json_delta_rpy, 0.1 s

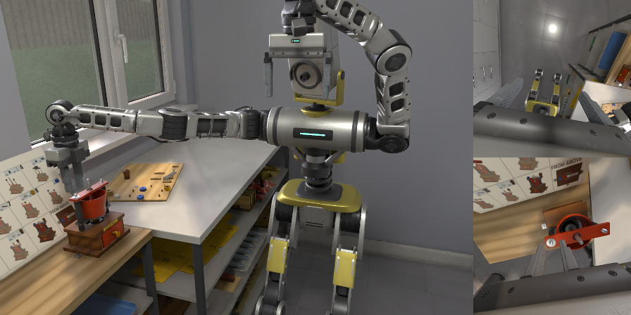R 464 -601 212, 0 0 -100, -100 0 0, 29. L 404 13 485, 0 0 -100, 0 -100 0, 110. Base. Camera 1202 189 624, -88 -35 -33, -36 93 -3

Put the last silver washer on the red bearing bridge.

{"right": {"position": {"x": -18.3, "y": -4.9, "z": 5.8}, "grip": 0.33}}
